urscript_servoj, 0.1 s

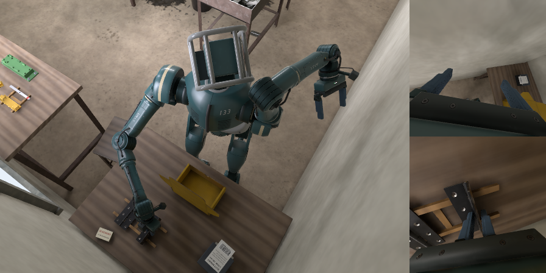R joints 62 24 -75 70 55 -67 64, 602 -126 831, 32 9 -94, 27 95 18, 17. L joints 156 -8 31 126 44 92 -97, 5 437 1291, 48 43 -76, 78 -60 16, 110. Torso joints 426. Base. Camera 678 202 2227, -40 -17 -90, -34 94 -2
servoj([1.0791, 0.4221, -1.3094, 1.2223, 0.9667, -1.1651, 1.1096]) # right
rq_move(216) # right
servoj([2.7232, -0.1474, 0.5472, 2.2039, 0.7619, 1.6106, -1.6903]) # left
rq_move(0) # left
set_torso([0.426])
set_base([0.000, 0.000, 0.0000])

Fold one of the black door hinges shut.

servoj([1.0651, 0.4641, -1.2789, 1.2681, 0.9907, -1.1357, 1.1027]) # right
rq_move(171) # right
